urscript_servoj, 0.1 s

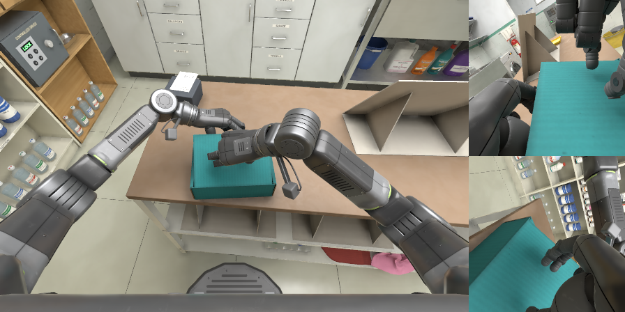R joints 36 26 -48 121 50 -73 -43, 390 3 975, 49 8 -87, -15 99 0, 57, tips 17 12 124, 24 84 126, 6 84 125, -9 41 66, -21 39 60. L joints 46 24 -49 73 103 -62 -59, 483 8 926, -10 -44 -89, -16 89 -42, 38, tips 16 -21 124, 23 -74 125, 6 -74 125, -10 -40 66, -21 -39 60. Torso joints 372. Base. Head 0 55. Camera 65 0 1453, 57 0 -82, 0 -100 0
servoj([0.6218, 0.4520, -0.8332, 2.1151, 0.8665, -1.2742, -0.7557]) # right
rq_move(104) # right
set_thumb([0.017, 0.012, 0.124]) # right
set_index([0.024, 0.084, 0.126]) # right
set_middle([0.006, 0.084, 0.125]) # right
set_ring([-0.009, 0.041, 0.066]) # right
set_little([-0.021, 0.039, 0.060]) # right
servoj([0.8003, 0.4155, -0.8549, 1.2807, 1.7948, -1.0833, -1.0249]) # left
rq_move(155) # left
set_thumb([0.016, -0.021, 0.124]) # left
set_index([0.023, -0.074, 0.125]) # left
set_middle([0.006, -0.074, 0.125]) # left
set_ring([-0.010, -0.040, 0.066]) # left
set_little([-0.021, -0.039, 0.060]) # left
set_torso([0.372])
set_base([0.000, 0.000, 0.0000])
set_head([0.0001, 0.9602])

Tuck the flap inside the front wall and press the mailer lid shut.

servoj([0.6592, 0.4298, -0.8297, 2.0145, 0.9210, -1.2642, -0.8008]) # right
rq_move(96) # right
set_thumb([0.016, 0.010, 0.124]) # right
set_middle([0.006, 0.085, 0.125]) # right
set_ring([-0.009, 0.040, 0.066]) # right
servoj([0.8067, 0.4023, -0.8510, 1.2458, 1.8162, -1.1108, -1.0404]) # left
rq_move(150) # left
set_thumb([0.014, -0.019, 0.124]) # left
set_base([0.000, 0.000, -0.0001])
